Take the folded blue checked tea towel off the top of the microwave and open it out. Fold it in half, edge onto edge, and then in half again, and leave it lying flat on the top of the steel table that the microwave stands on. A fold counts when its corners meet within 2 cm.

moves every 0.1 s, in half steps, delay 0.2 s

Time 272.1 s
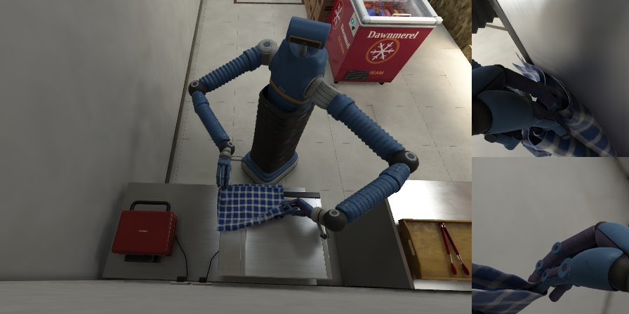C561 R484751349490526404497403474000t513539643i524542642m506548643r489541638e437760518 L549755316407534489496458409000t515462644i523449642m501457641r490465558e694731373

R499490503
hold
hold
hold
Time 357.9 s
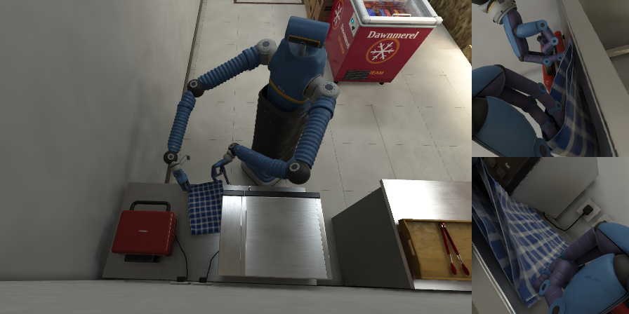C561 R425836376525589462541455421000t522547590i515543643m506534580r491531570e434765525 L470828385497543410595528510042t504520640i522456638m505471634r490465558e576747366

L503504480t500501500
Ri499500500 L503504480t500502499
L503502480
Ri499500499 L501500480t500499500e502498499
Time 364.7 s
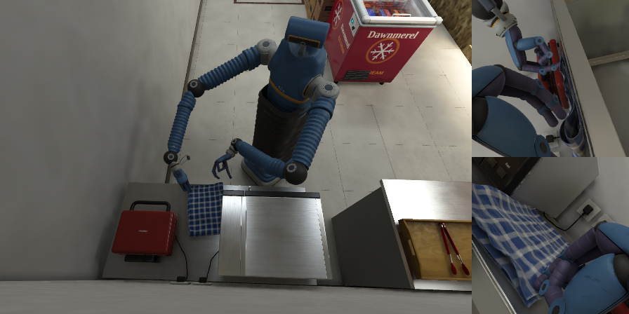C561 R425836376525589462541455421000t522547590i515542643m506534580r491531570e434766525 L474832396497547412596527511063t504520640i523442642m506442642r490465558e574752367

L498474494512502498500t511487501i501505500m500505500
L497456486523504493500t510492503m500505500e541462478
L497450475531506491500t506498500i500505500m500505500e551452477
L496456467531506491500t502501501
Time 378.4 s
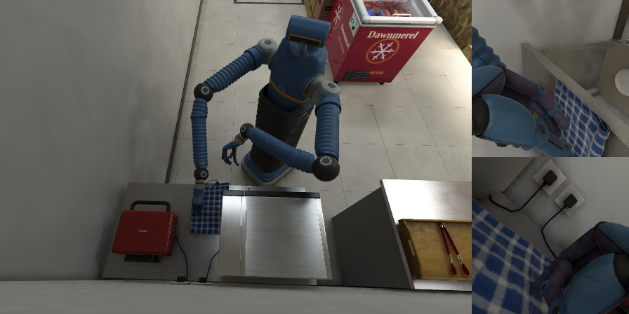C561 R445834338494586450490450414000t522547590i515542643m506534580r491531570e451744495 L490806407498574433598489484031t509504642i522458639m506458637r491469567e598720359

R501504502
R501504502
R501506504
R501506504
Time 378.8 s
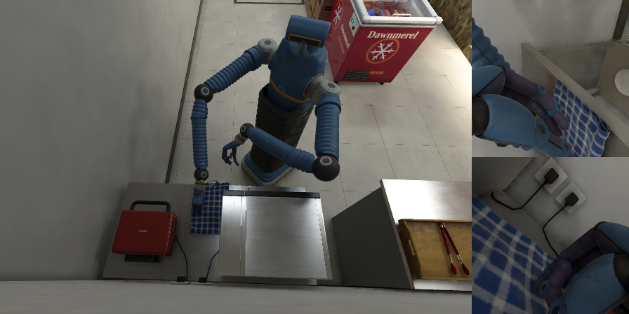C561 R445835338494586450490450414000t522547590i515542643m506534580r491531570e451746495 L490805408498574433598489484031t509504642i522458639m506458637r491469567e598720359

R501504502
R501496504
hold
Ri500499499
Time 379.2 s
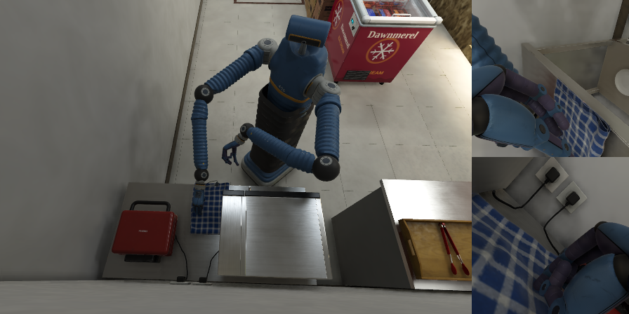C561 R445837338494586450490450414000t522547590i515542643m506534580r491531570e452748495 L490805408498574433598489484031t509504642i522458639m506458637r491469567e598720359

R501496502
hold
hold
R493496498
R487496494
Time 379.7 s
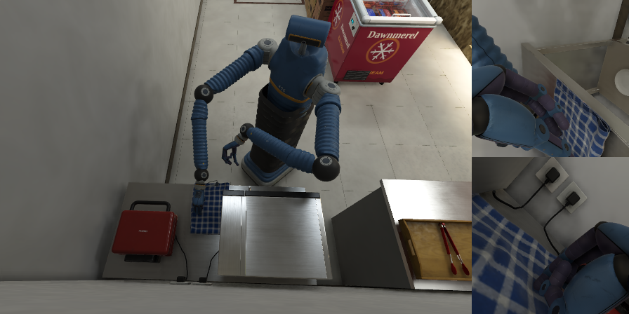C561 R445837338494586450490450414000t522547590i515542642m506534580r491531570e451748495 L490805407498574433598489484031t509504642i522458639m506458637r491469567e598720359

R485496493
R485496493
R484496491500500500500
R486496490
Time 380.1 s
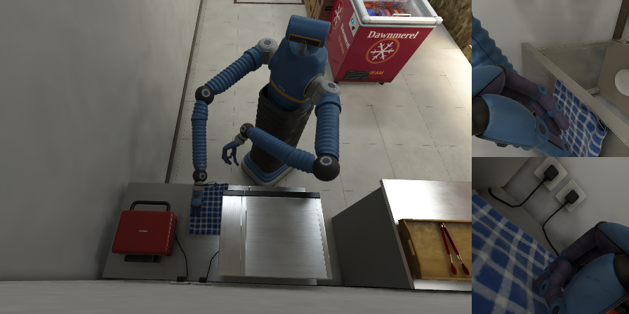C561 R443836337494586450490450414000t522547590i516541642m506534580r491531570e452749494 L490805407498574433598489484031t509504642i522458639m506458637r491469567e598720359

R484498491i500501501
R482496492
R485496493
R484498491
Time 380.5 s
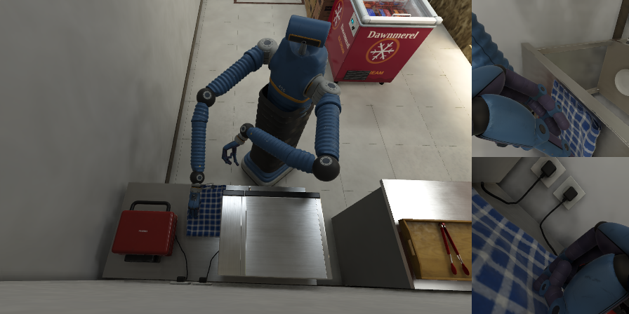C561 R439837334494587450490450414000t522547590i516541642m506534580r491531570e454752493 L490805407498574433598489484031t509504642i522458639m506458637r491469567e598720359

R486496490
R486498490i499501500
R485498493
R485496495
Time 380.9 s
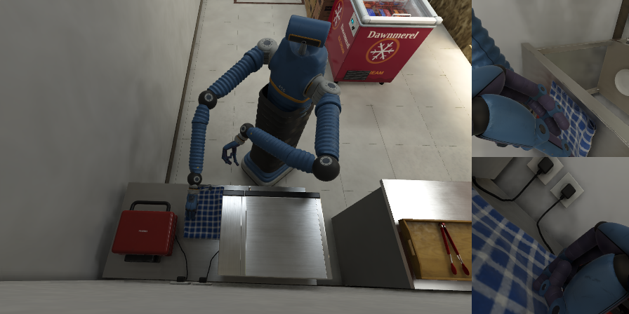C561 R436836332494587450490450414000t522547590i516542642m506534580r491531570e457755491 L490805408498574433598489484031t509504642i522458639m506458637r491469567e598720359

R492496496
hold
hold
hold
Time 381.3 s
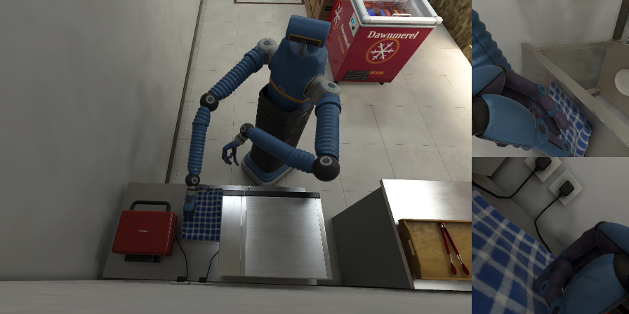C561 R433837330494587450490450414000t522547590i515542642m506534580r491531570e459758489 L490805407498574433598489484031t509504642i522458639m506458637r491469567e598720359

R501474508 L501480504
R500452517 L501462504
R493440537497494497500 L503446503
R486446559495488491500 L506442504e514470503
R477458575491482488500 L506446504e516470503
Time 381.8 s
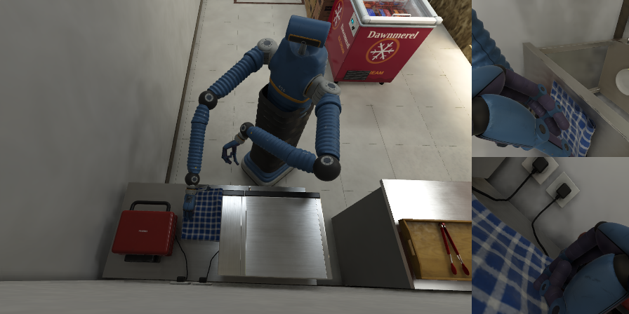C561 R433832331494586450490450414000t522547590i515542642m506534580r491531570e456753491 L490802407498574433598489484031t509504642i522458639m506458637r491469567e599718360

R473470583490478485500 L508450504e520476501
R470478586488478485500 L510452503e520478501
R470478586488478485500 L511454502
R470480586487478483500 L511452500
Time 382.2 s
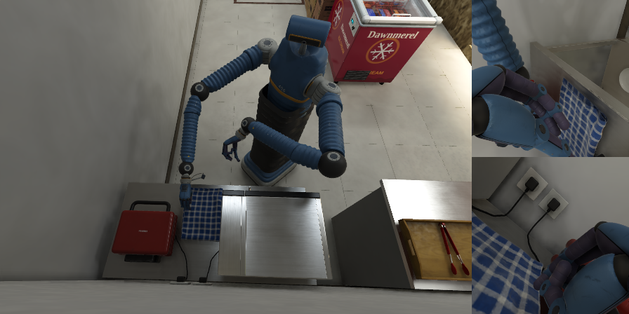C561 R430824345506584446496446416000t522547590i515542642m506534580r491531570e442755509 L492791408498574433598489484031t509504642i522458639m506458637r491469567e603711360

R468486587487476483500e484576570 L513454500
R465498584487474481500 L510454498
R458508582487472481500 L510454498
R455518579484472480500 L509456496
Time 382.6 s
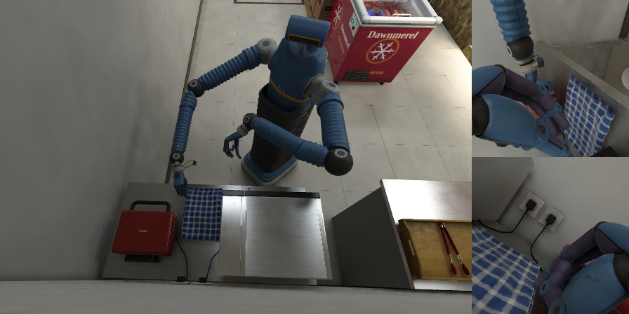C561 R425820362524577441503439421000t522547590i515542642m506534580r491531570e434768528 L494782407498574433598489484031t509504642i522458639m506458637r491469567e608707360

R454520577484472480500 L509456496e520482501
R459522573487472482500 L509458496e515478505
R461520566487472482500 L509458496
R468516557490478485500 L509466496
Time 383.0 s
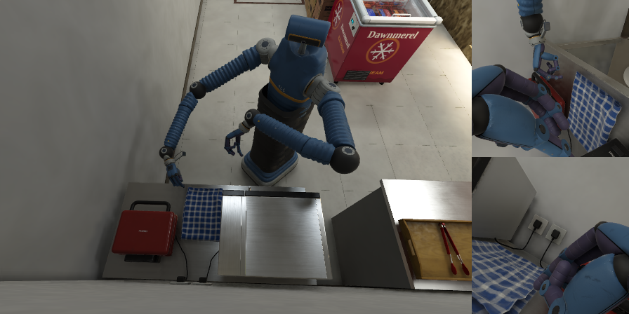C561 R416823378545567441509430429000t522547590i515542642m506534580r491531570e435781535 L496773406498575433598489484031t509504642i522458639m506458637r491469567e613703361

R478512543493484488500 L507474497
R488504526495490493500 L504484500
hold
hold
